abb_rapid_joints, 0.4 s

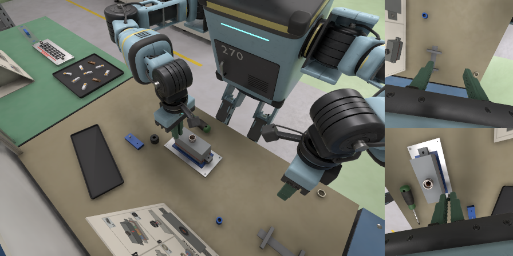R joints 116 11 -91 90 94 -91 -12, 474 3 1002, 1 -2 -100, 100 0 1, 8. L joints 127 62 -93 109 101 -98 -43, 450 329 1073, 0 0 -100, -100 1 0, 60. Torso joints 450. Base. Camera 731 288 1504, -47 -41 -78, -65 76 -1
T_ROB_R: MoveAbsJ [115.5,11.4,-91.2,89.7,93.6,-90.5,-11.6], vmax, fine, tool0;
T_ROB_R: g_MoveTo 7.8;
T_ROB_L: MoveAbsJ [127.4,62.3,-93.4,109.4,100.6,-97.8,-42.8], vmax, fine, tool0;
T_ROB_L: g_MoveTo 59.6;
Set_torso [449.9];
Set_base [0.0,0.0,0.0];

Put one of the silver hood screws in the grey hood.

T_ROB_R: MoveAbsJ [113.8,-3.1,-91.6,82.0,92.2,-89.3,-4.8], vmax, fine, tool0;
T_ROB_R: g_MoveTo 0.0;
T_ROB_L: MoveAbsJ [127.3,62.3,-93.5,109.4,100.6,-97.7,-42.8], vmax, fine, tool0;
Set_base [0.2,0.0,0.0];
